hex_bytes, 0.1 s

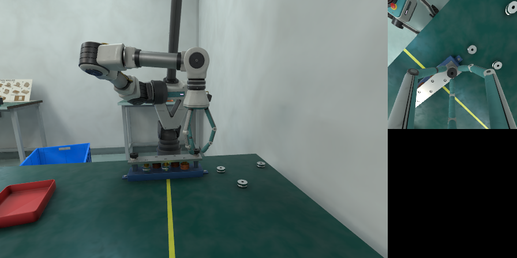R 8 239 688, 0 100 0, 46 0 -89, 34, tips 0 -23 200, 20 12 199, -21 12 199. Base. Camera 329, 0 24 97, 100 0 0

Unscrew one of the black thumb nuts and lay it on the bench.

7FB7FE80181780BAD7CDB800800800800800800800800800800800800
